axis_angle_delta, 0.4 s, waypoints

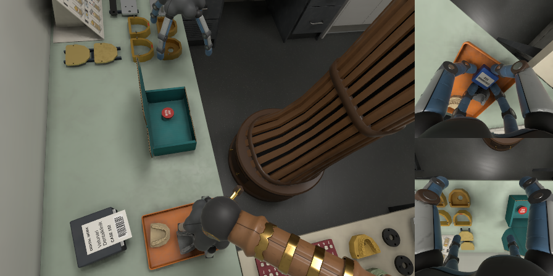R 631 -219 1033, 0 0 -100, 70 71 0, 195, tips 0 -110 179, 110 0 179, 0 109 179, -110 0 179. L 651 377 867, 0 1 -100, -99 14 0, 51, tips 0 35 179, 36 0 179, 0 -35 178, -36 0 179. Base. Camera 744 397 1624, -19 -37 -91, -97 20 12

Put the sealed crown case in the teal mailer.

right position: 0.0 0.0 0.0; gripper: 19.5; thumb: 0.0 0.0 0.0; index: 0.0 0.0 0.0; middle: 0.0 0.0 0.0; ring: 0.0 0.0 0.0
left position: 0.0 0.0 0.0; gripper: 3.8; thumb: 0.0 -0.9 0.0; index: -0.9 0.0 0.0; middle: 0.0 0.7 0.1; ring: 0.8 0.0 0.0
base: 0.0 0.0 0.0
